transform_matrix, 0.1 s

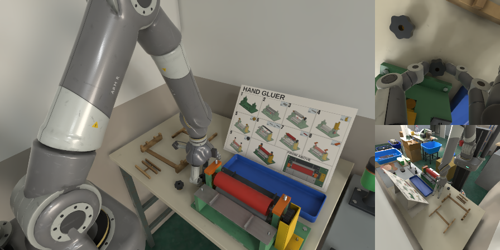R 489 -6 880, 0 0 -100, 98 21 0, 27, tips 0 -27 175, 30 119 162, 0 24 177, -30 119 162. Base. Camera 16 -368 1518, 64 54 -55, 59 -80 -10
matrix: -0.207 0.978 -0.002 0.489 0.978 0.207 -0.002 -0.006 -0.001 -0.002 -1.000 0.880; gripper: 0.027; thumb: 0.000 -0.027 0.175; index: 0.030 0.119 0.162; middle: 0.000 0.024 0.177; ring: -0.030 0.119 0.162
base: 0.000 0.000 0.000

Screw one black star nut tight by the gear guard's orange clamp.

matrix: -0.207 0.978 -0.002 0.488 0.978 0.207 -0.002 -0.005 -0.001 -0.002 -1.000 0.891; gripper: 0.012; thumb: 0.000 -0.001 0.165; index: 0.030 0.111 0.168; middle: 0.000 -0.015 0.158; ring: -0.030 0.111 0.168
base: 0.000 0.000 -0.001
